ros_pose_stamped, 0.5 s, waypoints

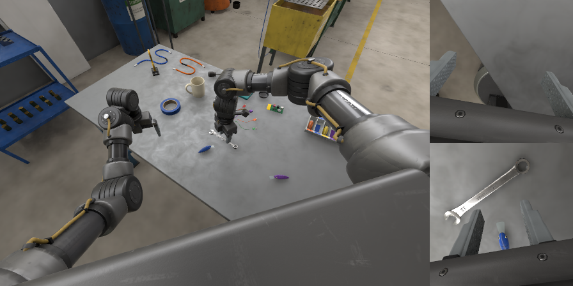R 552 -184 72, 1 -3 -100, -97 -23 0, 48. L 613 161 117, 0 0 -100, 0 -100 0, 110. Base. Camera 118 -18 723, 53 -14 -84, -26 -97 0
right_pose: {position: {x: 0.5517, y: -0.1844, z: 0.0716}, orientation: {x: 0.786, y: -0.619, z: 0.013, w: 0.011}}
right_gripper: {position: 0.0478}
left_pose: {position: {x: 0.6125, y: 0.1615, z: 0.1168}, orientation: {x: -1.000, y: 0.000, z: 0.000, w: 0.000}}
left_gripper: {position: 0.1100}
base: {forward: 0.0000, left: 0.0000, turn_left: 0.000}

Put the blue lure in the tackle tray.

right_pose: {position: {x: 0.5543, y: -0.1299, z: 0.0579}, orientation: {x: 0.769, y: -0.639, z: 0.002, w: -0.002}}
left_pose: {position: {x: 0.6125, y: 0.1612, z: 0.1169}, orientation: {x: -1.000, y: 0.000, z: 0.000, w: 0.000}}
